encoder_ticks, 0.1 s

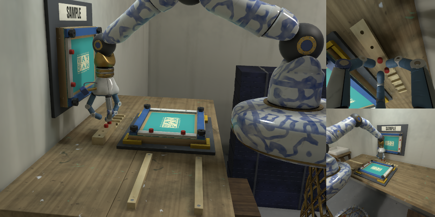R joints 1 59 -13 70 14 52 43, 636 -85 53, 0 0 -100, 52 -86 0, 26, tips 0 -21 132, 18 11 133, -18 10 133. Torso joints 572. Base. Camera 327 920 384, 11 -96 -27, -99 -12 3
2059,2720,1901,2847,2205,2640,2532,26,0,-21,132,18,11,133,-18,10,133,572,0,0,2048

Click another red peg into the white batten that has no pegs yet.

2061,2738,1903,2843,2207,2627,2531,26,0,-21,133,18,10,133,-18,10,133,572,0,0,2048
